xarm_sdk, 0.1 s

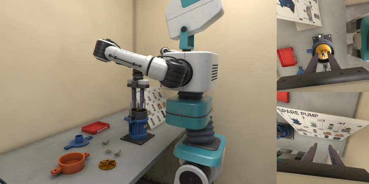R 352 -385 290, 0 0 -100, 0 -100 0, 50. L 353 -6 198, 0 0 -100, -100 2 0, 40. Base. Camera -190 880 457, 51 -84 -16, -85 -52 1
right.set_servo_cartesian([352.1, -385.1, 289.8, 180.0, -0.2, 0.0])
right.set_gripper_position(332)
left.set_servo_cartesian([353.4, -5.9, 198.2, 179.9, 0.1, -91.2])
left.set_gripper_position(263)
base.move(0.0, 0.0, 0.0)

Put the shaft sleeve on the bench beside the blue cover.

right.set_servo_cartesian([351.9, -385.2, 289.4, 179.9, -0.1, 0.0])
left.set_servo_cartesian([353.2, -6.1, 194.3, 180.0, 0.1, -91.2])
left.set_gripper_position(0)
base.move(-0.1, 0.0, 0.0)
